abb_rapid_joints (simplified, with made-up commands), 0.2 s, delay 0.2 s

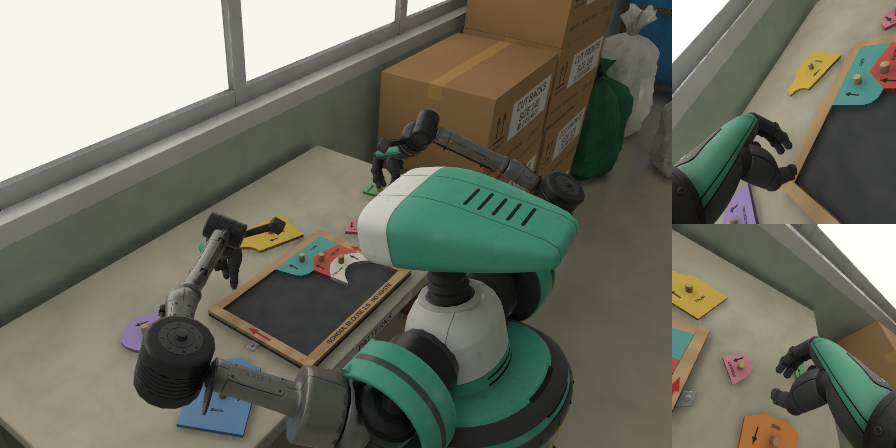R joints 125 94 -84 118 -105 85 -138, 482 -431 128, 0 0 -100, 94 -35 0, 23, tips 15 28 125, 23 65 125, 6 66 126, -10 40 66, -22 39 59. L joints 130 37 -104 101 89 -54 35, 578 22 77, -1 -2 -100, -83 56 -1, 22, tips 15 -28 125, 23 -65 125, 6 -65 125, -10 -40 66, -22 -39 60. Torso joints 134. Base. Camera -188 719 891, 48 -68 -55, -81 -59 1
T_ROB_R: MoveAbsJ [124.6,94.4,-83.8,118.0,-104.7,85.1,-138.0], v10, fine, tool0;
T_ROB_R: g_MoveTo 22.6;
T_ROB_R: Set_thumb [15.0,27.8,124.6];
T_ROB_R: Set_index [23.4,65.2,125.4];
T_ROB_R: Set_middle [6.3,65.6,125.6];
T_ROB_R: Set_ring [-9.7,40.4,65.9];
T_ROB_R: Set_little [-21.6,38.6,59.2];
T_ROB_L: MoveAbsJ [129.6,36.7,-104.4,101.5,88.8,-53.7,35.3], v10, fine, tool0;
T_ROB_L: g_MoveTo 22.0;
T_ROB_L: Set_thumb [15.1,-28.2,124.5];
T_ROB_L: Set_index [23.4,-65.1,125.2];
T_ROB_L: Set_middle [6.5,-65.4,125.5];
T_ROB_L: Set_ring [-9.7,-40.2,65.9];
T_ROB_L: Set_little [-21.7,-38.8,59.7];
Set_torso [134.2];
Set_base [0.0,0.0,0.0];

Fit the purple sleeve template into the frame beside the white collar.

T_ROB_R: MoveAbsJ [124.6,94.3,-83.7,117.9,-104.6,85.3,-138.1], v10, fine, tool0;
T_ROB_R: g_MoveTo 22.8;
T_ROB_R: Set_thumb [14.9,27.9,124.6];
T_ROB_R: Set_index [23.3,65.2,125.4];
T_ROB_R: Set_middle [6.3,65.8,125.6];
T_ROB_R: Set_ring [-9.8,40.7,65.2];
T_ROB_R: Set_little [-21.1,39.3,59.0];
T_ROB_L: MoveAbsJ [134.0,42.0,-110.8,99.5,79.6,-61.8,56.5], v300, fine, tool0;
T_ROB_L: g_MoveTo 22.2;
T_ROB_L: Set_thumb [15.3,-28.2,124.5];
T_ROB_L: Set_index [23.4,-64.5,125.2];
T_ROB_L: Set_middle [6.5,-64.5,125.5];
T_ROB_L: Set_little [-21.7,-39.1,59.0];
Set_torso [133.1];
Set_base [0.1,-0.1,0.0];
